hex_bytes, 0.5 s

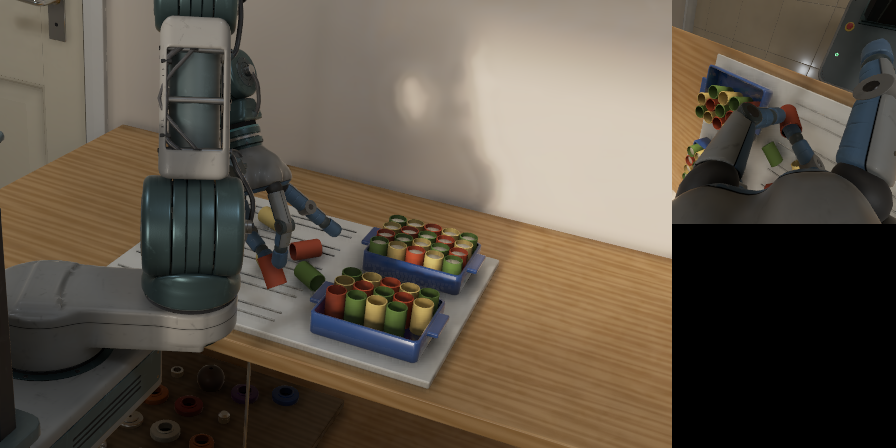R -31 660 1216, 33 86 -38, -58 50 64, 0, tips 0 -10 157, 116 0 145, 0 8 157, -120 0 142. Base. Camera 764, 4 44 90, 100 -9 0

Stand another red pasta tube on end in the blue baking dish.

6845698C357C97BB4FFF9800800800800800800800800800800800800800800800
